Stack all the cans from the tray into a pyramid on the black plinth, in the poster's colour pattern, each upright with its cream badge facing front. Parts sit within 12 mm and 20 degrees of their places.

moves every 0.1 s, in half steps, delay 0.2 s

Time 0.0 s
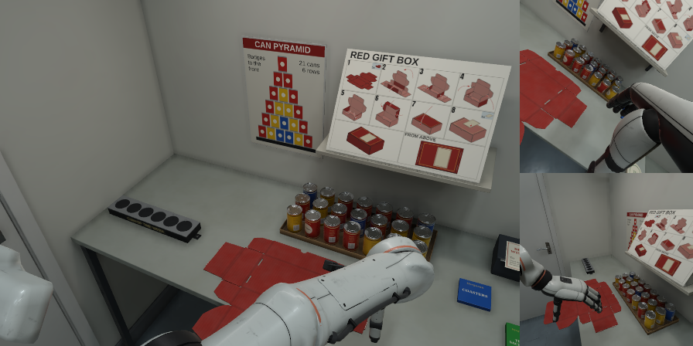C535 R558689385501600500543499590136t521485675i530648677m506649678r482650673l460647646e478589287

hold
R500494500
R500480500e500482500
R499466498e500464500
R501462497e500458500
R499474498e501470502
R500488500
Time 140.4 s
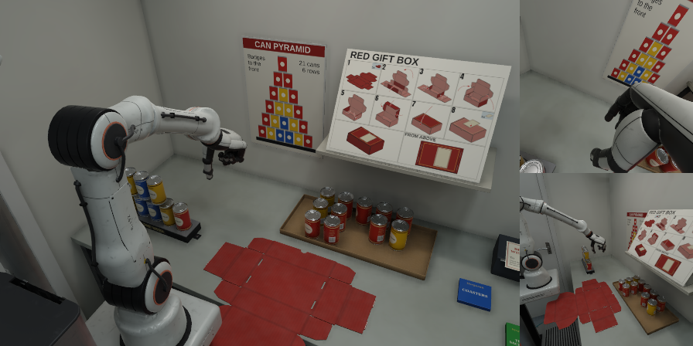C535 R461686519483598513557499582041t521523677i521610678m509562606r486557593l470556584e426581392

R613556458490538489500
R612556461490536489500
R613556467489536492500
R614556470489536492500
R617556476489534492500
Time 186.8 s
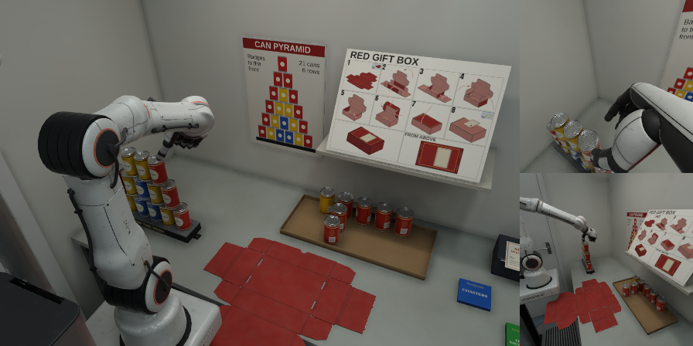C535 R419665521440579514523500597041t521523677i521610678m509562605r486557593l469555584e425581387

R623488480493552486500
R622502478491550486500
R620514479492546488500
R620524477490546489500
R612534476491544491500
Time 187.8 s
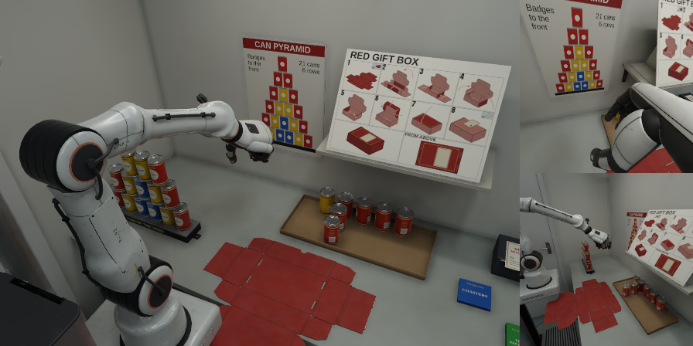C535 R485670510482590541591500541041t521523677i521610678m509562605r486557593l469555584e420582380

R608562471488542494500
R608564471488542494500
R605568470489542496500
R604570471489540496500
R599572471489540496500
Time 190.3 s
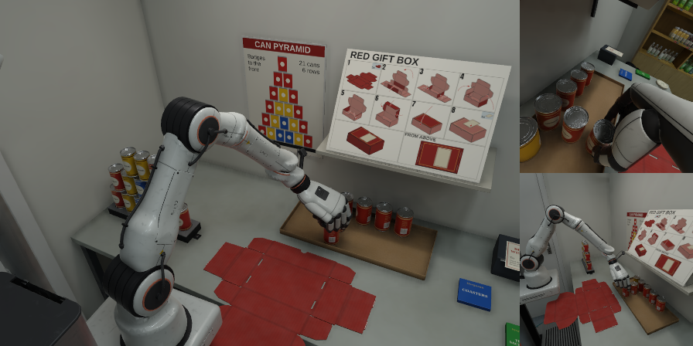C535 R548729495513597520588499452033t521529677i521605678m509562605r486557593l470555584e460600433

Rt503531492i504470492m500500495r500500496l501501496
Rt503531492i504470492m500500495r500500496l501501496
Rt503531492i504469492m500500496r500500496
Rm500500496r500501496l500501497
Rm500500496r499501496l500501497
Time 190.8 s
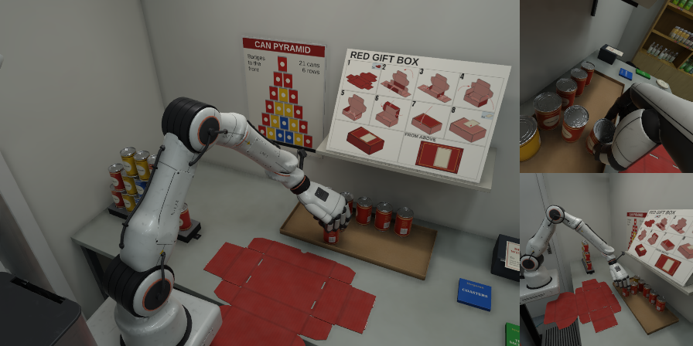C535 R548730494513597520588499452027t521533676i522601678m509562598r486557587l470557578e460600434

R497496499t504532491m500500496r499501496l500501497
R490486502t504531491i504470491m500500496r499501496l500501497
R478472510
R455454521t503530492i503471492m500502498r500502498l500501498
R430438531499498498500
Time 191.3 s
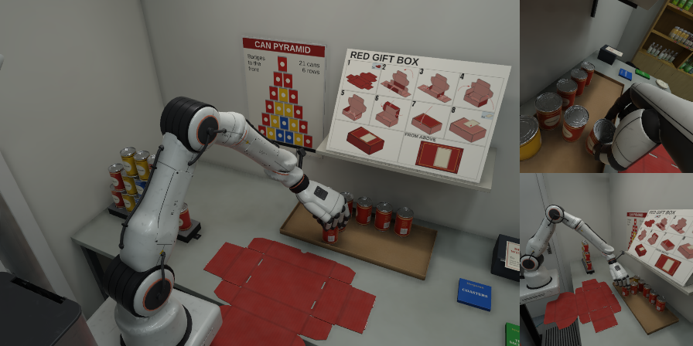C535 R547728495513597520587499452027t521533676i522601678m509561591r486558581l469559574e460599433

R409432536499492498500t504531491i503470491m500502498r500502499
R396438538500482500500t504530492i504471492m500501499
R390442539499472503500t504529492i504472492
R390442539499466503500
R393440540501460502500t503528493i504473493
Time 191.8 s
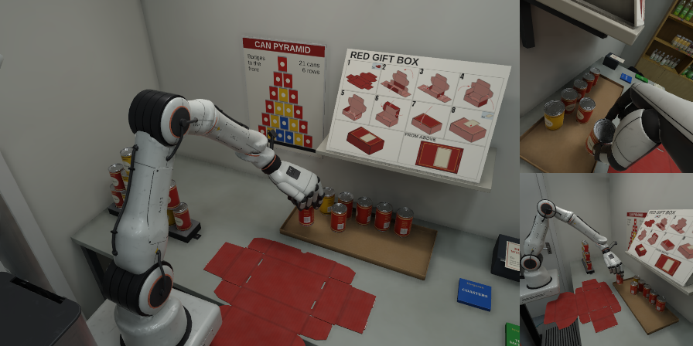C535 R524712504513597521592497460028t521533676i521601678m509564589r486560580l469559572e447592428

R393438540502454504500
R394436539500452504500
R394434539499450503500
R395434541501448502500
R395434541502448504500
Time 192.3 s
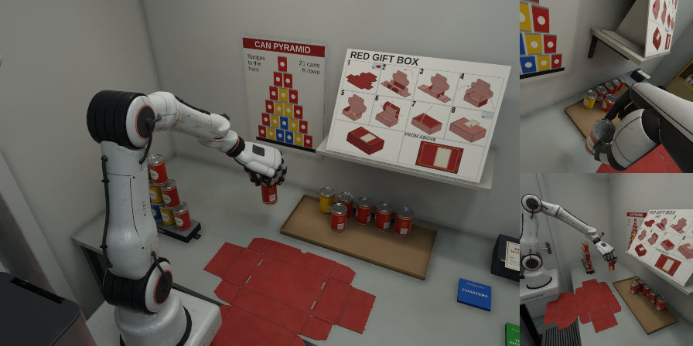C535 R495696516503597524600497498028t521533676i522601678m509564589r486561580l469559572e433584413

R395432541500448504500
R395430541502446504500
R397430540502444504500
R396432538502446504500
R394432539502446504500
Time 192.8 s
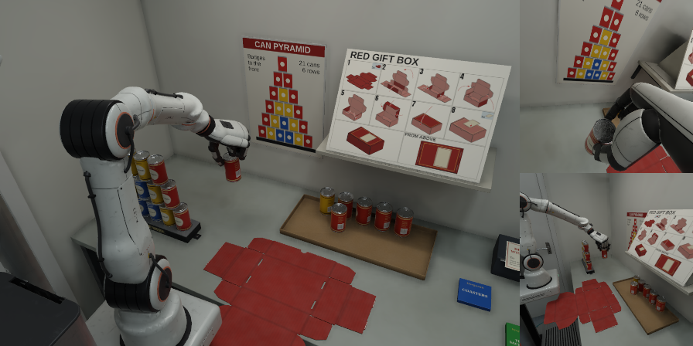C535 R465679527492597522589497545028t521533676i522601678m509564589r486561580l469559572e427581399

R391432536502446504500
R392432533502446504500
R390434530502448504500
R387436527502450504500
R384438526502452504500
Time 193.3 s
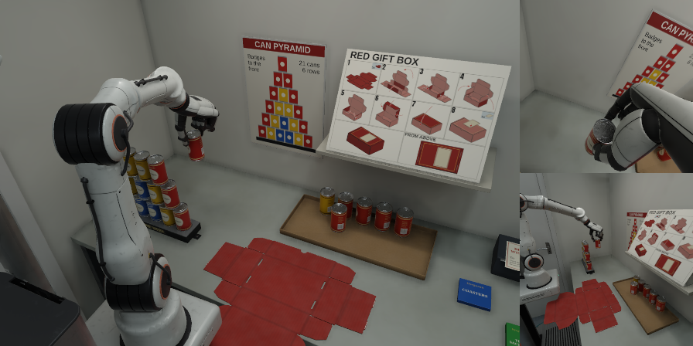C535 R436662536483597515557497582028t521533676i522601678m509564589r486561580l469559572e426581395

R385440523502454504500
R381444521502456504500
R379452515502464504500
R374462513503470505500
R372480510501480506500
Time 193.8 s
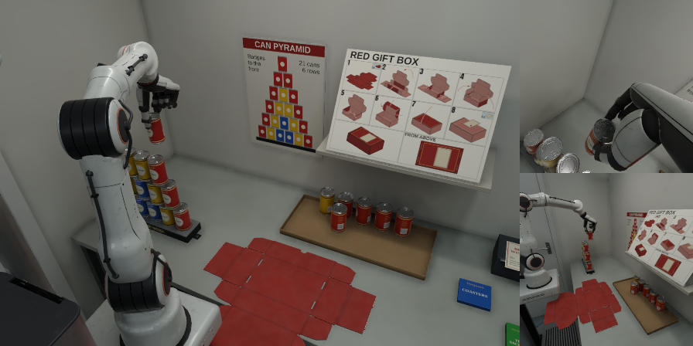C535 R407648542479598507522498598028t521533676i522601678m509564589r486561580l469559572e425582401

R375498506500490504500
R393518502
R418534499
R453550498
R481562498
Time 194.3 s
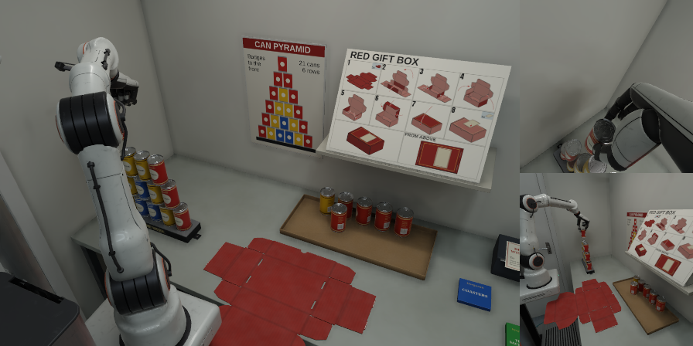C535 R372647544477597503506498600028t521533676i522601678m509564589r486561580l469559572e420583410

R499578498
R501588497
R501572497
R501542497t504528493
R504516498502500499500
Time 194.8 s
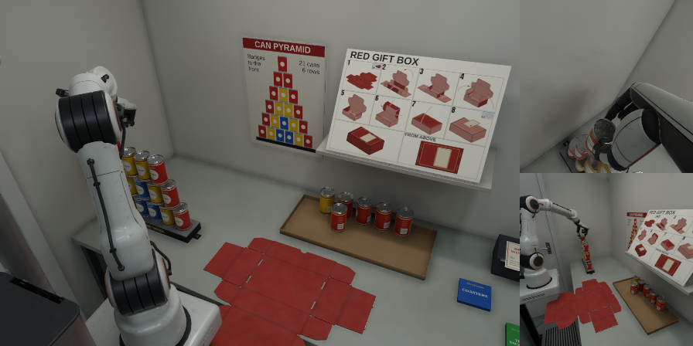C535 R367665544476597503506498600028t521533676i522601678m509564589r486561580l469559572e418584413

R504504498
hold
hold
R505502496
R508506494
R511508495
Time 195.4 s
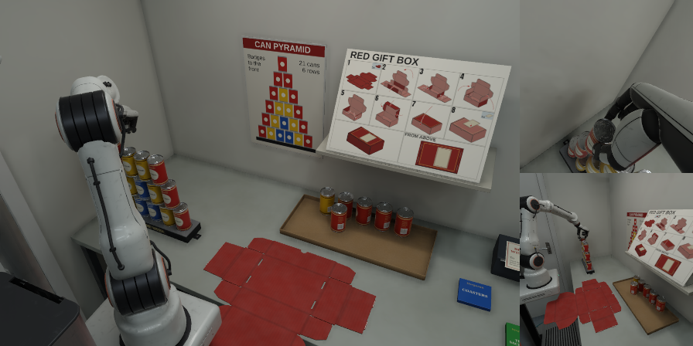C535 R367671544476597504506498600028t522533676i522601678m509564589r486561580l469559572e418584414

R509508496
R507510497
R503514496
R501514497
R501510497t503521495i502479495
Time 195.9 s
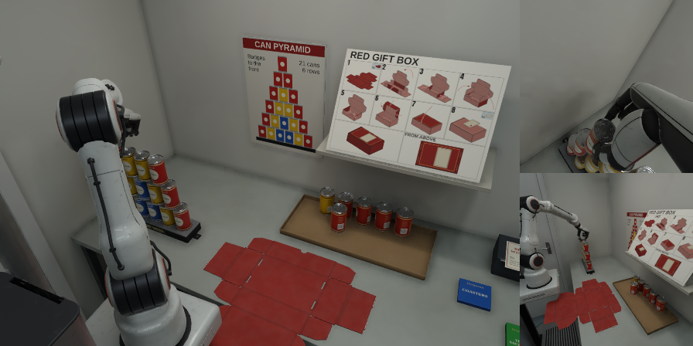C535 R369674544476597504506498600028t522533676i522601678m509564589r486561580l469559572e418584414

R501504497t501507499i500493499
Rt500499500i500501500
R503500496i500501500
Rt500498500i501501500
Rt500498500i501502500
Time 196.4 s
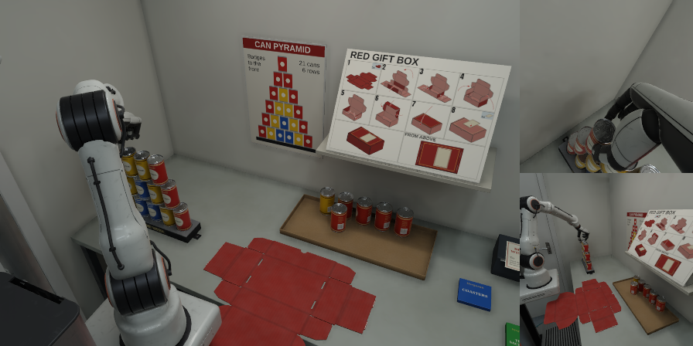C535 R369677544476597504506498600031t522531677i522603678m509564589r486561580l469559572e418585415

Rt499493500i500505500m500499503r500499502l500499502
Rt499493500i499508500m500499508r500496504
Ri499504500m500497510r500498508l501497507
Rm500499510r500499506l501499504
R502488499m499500508r500500504l501498507
R502474499r500500503l501499506
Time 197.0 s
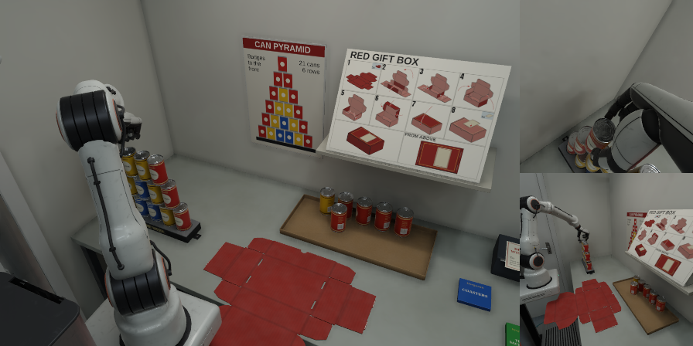C535 R369677544476597504506498600041t521524677i522610678m509562597r486557584l469558575e418585415

R503456496m500500503r500500503
R506442495r500500503
R529440486r500500503l500500501
R559444475r500500503
R588460461
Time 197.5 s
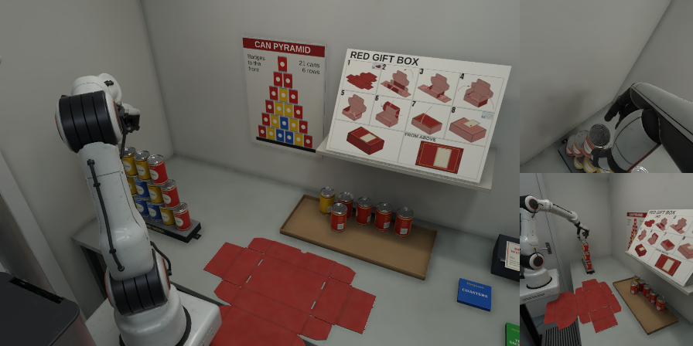C535 R370667543476597504506497600041t521523677i522610678m509562605r486557591l470556584e419584412

R607474454
R619492453
R622506454
R620518454498502501500
R620528454498506501500
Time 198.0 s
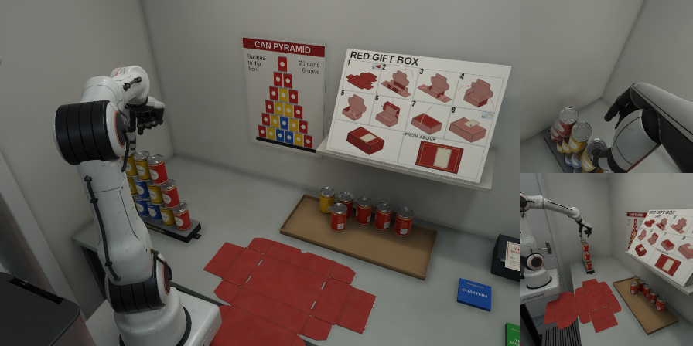C535 R393660534476597505506497600041t521523677i522610678m509562605r486557593l469556584e425581397

R621532456499512503500
R622534458503516505500
R623536460503522507500
R624538459503528507500
R623538460506530508500
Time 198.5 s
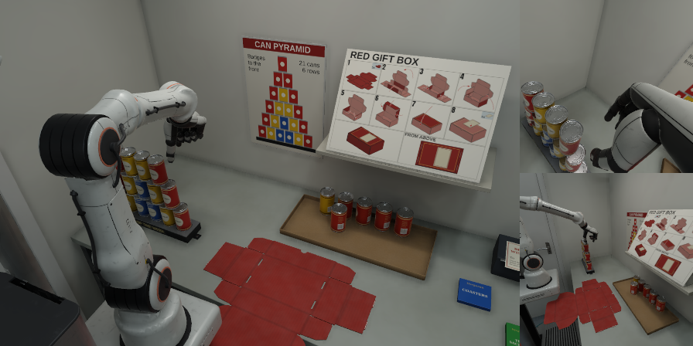C535 R428668521472595509516495599041t521523677i522610678m509562605r486557593l469556584e425581386

R623536462506532508500
R624538463506534508500
R624540463509536509500
R622540464511538508500
R623540466512538507500
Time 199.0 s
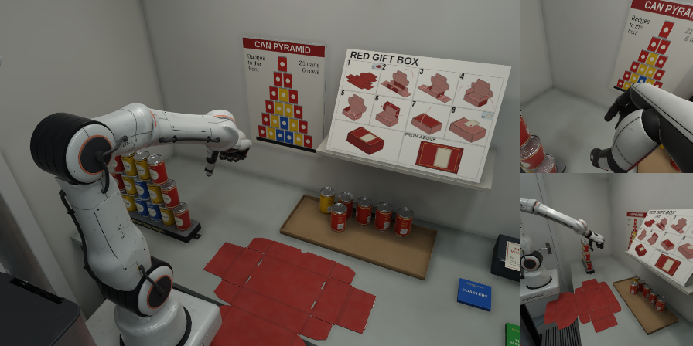C535 R461677512467591525544492589041t521523677i522610678m509562605r486557593l469556584e423581385

R621540470512538506500
R622542469512538506500
R620540472513538505500
R620540474512538503500
R621540476512536503500
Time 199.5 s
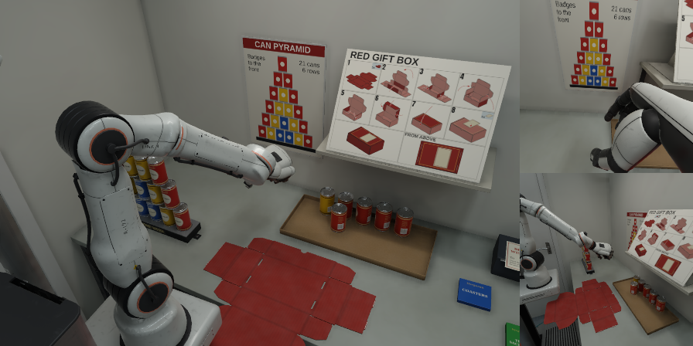C535 R495687505471584546572488568041t521523677i522610678m509562605r486557593l469556584e428581393

R620538477513534500500
R619538479513532498500
R620538483511530499500
R622538487511526499500
R622538487508524498500
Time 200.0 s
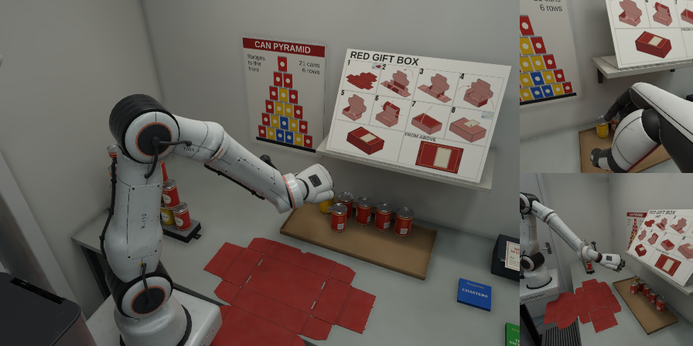C535 R528697500485576563589483542041t521523677i522610678m509562605r486557593l469556584e446584403

R623536489505518497500
R622534491505512497500
R624534495504508498500
R620534496
R616532498
